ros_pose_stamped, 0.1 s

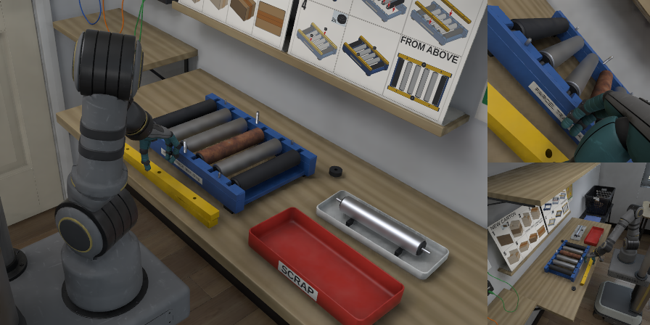R 325 212 60, 1 -1 -100, 100 -1 1, 45, tips 12 11 105, 18 68 106, 4 69 106. Base. Camera -259 -650 766, 58 59 -56, 74 -68 5
pose: {position: {x: 0.3253, y: 0.2116, z: 0.0596}, orientation: {x: 0.711, y: 0.703, z: -0.001, w: 0.006}}
gripper: {position: 0.0447}
thumb: {thumb_x: 0.0123, thumb_y: 0.0107, thumb_z: 0.1048}
index: {index_x: 0.0185, index_y: 0.0676, index_z: 0.1055}
middle: {middle_x: 0.0036, middle_y: 0.0686, middle_z: 0.1056}
base: {forward: 0.0000, left: 0.0000, turn_left: 0.000}

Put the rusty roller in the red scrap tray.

pose: {position: {x: 0.3367, y: 0.2087, z: 0.0914}, orientation: {x: 0.657, y: 0.753, z: -0.001, w: 0.037}}
gripper: {position: 0.0642}
thumb: {thumb_x: 0.0128, thumb_y: 0.0005, thumb_z: 0.1047}
index: {index_x: 0.0180, index_y: 0.0774, index_z: 0.1054}
middle: {middle_x: 0.0037, middle_y: 0.0775, middle_z: 0.1055}
base: {forward: 0.0001, left: 0.0001, turn_left: 0.000}
